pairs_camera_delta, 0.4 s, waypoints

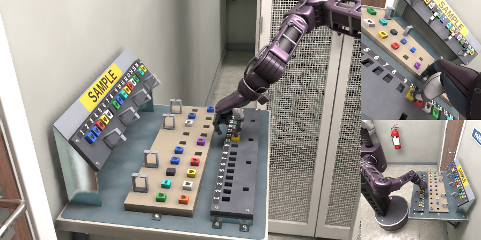R 125 30 1088, 5 88 47, -98 -5 20, 18, tips 13 18 105, 13 61 105, 5 36 62, -8 34 54, -18 33 48. Base. Camera 597, -5 -88 -47

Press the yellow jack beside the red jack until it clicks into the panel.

position x=+0 y=+13 z=+8 rotation rx=+0.0 ry=+0.0 rz=+0.1 grip=-1 thumb thumb_x=+0 thumb_y=-1 thumb_z=+0 index index_x=+0 index_y=-1 index_z=+0 middle middle_x=+0 middle_y=+0 middle_z=+0 ring ring_x=+0 ring_y=+0 ring_z=+2 little little_x=+1 little_y=-1 little_z=+2 | base forward=+0 left=+0 turn_left=+0.0
